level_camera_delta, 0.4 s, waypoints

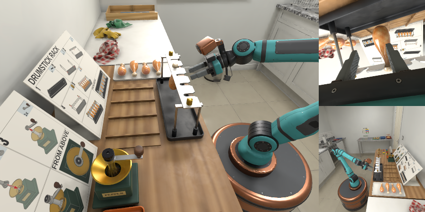R 154 420 716, -89 46 0, -2 -4 -100, 54. Camera 1394, 1 65 76, 100 -1 0

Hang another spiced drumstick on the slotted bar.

R509448554491535488503
